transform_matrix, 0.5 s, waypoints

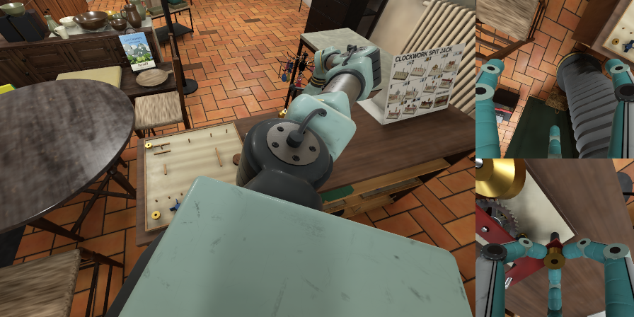R -25 -823 83, 0 0 -100, -48 -88 0, 25, tips 0 -20 132, 17 10 133, -18 11 133. L 487 56 375, 0 0 -100, 0 -100 0, 142, tips 0 82 147, 71 -41 147, -71 -41 147. Base. Head -71 53. Camera 48 -74 659, 19 -57 -80, -95 -33 0
right matrix: 0.879 -0.476 -0.003 -0.025 -0.476 -0.879 -0.002 -0.823 -0.002 0.003 -1.000 0.083; gripper: 0.025; thumb: 0.000 -0.020 0.132; index: 0.017 0.010 0.133; middle: -0.018 0.011 0.133
left matrix: 1.000 0.001 -0.002 0.487 0.001 -1.000 0.002 0.056 -0.002 -0.002 -1.000 0.375; gripper: 0.142; thumb: 0.000 0.082 0.147; index: 0.071 -0.041 0.147; middle: -0.071 -0.041 0.147
base: 0.000 0.000 0.000
head: -1.239 0.925

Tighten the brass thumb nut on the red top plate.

right matrix: 0.160 -0.987 -0.005 -0.025 -0.987 -0.160 -0.006 -0.823 0.005 0.006 -1.000 0.084; gripper: 0.006; thumb: 0.000 -0.015 0.129; index: 0.008 0.005 0.127; middle: -0.009 0.005 0.128
left matrix: 1.000 0.001 -0.001 0.487 0.001 -1.000 0.001 0.056 -0.001 -0.001 -1.000 0.375
